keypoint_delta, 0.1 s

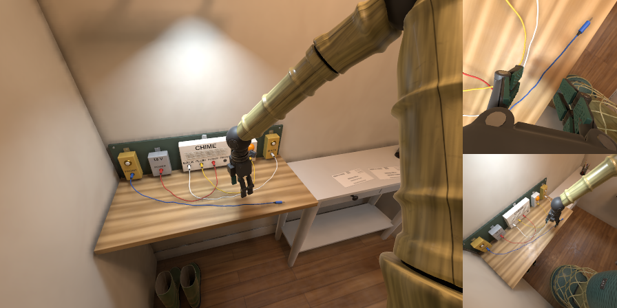R 43 532 543, 8 100 4, 45 0 -90, 70. Camera 638, 0 57 82, 100 0 0

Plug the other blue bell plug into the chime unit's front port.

R561505493516500501491499491
